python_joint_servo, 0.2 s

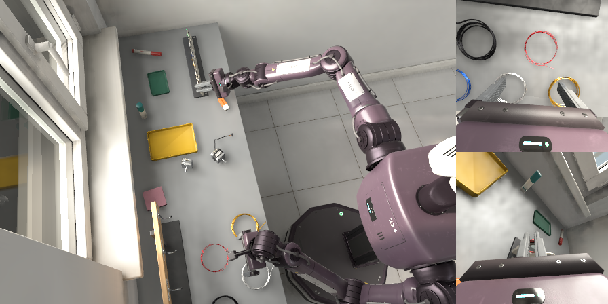R joints 6 86 -41 69 10 5 39, 551 -705 73, 88 -23 -42, 21 -61 76, 9. L joints 23 -5 -33 100 4 -108 30, 516 -9 90, 27 -3 -96, -1 -100 3, 110. Torso joints 686. Camera 604 136 1356, -8 -38 -92, -98 20 0
right.servo_j([0.106, 1.494, -0.719, 1.203, 0.178, 0.088, 0.674])
right.gripper.move(0.009)
left.servo_j([0.402, -0.090, -0.580, 1.744, 0.071, -1.884, 0.522])
left.gripper.move(0.110)
torso.move(0.686)

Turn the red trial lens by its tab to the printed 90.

right.servo_j([0.119, 1.494, -0.694, 1.178, 0.118, 0.138, 0.787])
right.gripper.move(0.007)
